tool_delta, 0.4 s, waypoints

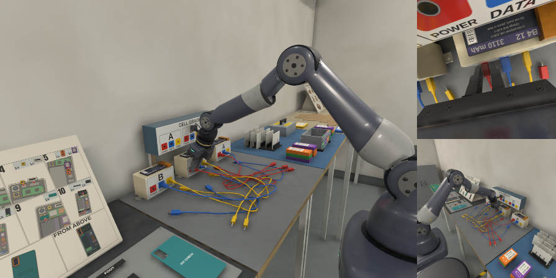R -69 367 862, -34 91 26, 60 0 80, 18. Base. Camera 410, -1 28 96, 100 4 0

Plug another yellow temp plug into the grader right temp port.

R496503480502500499500
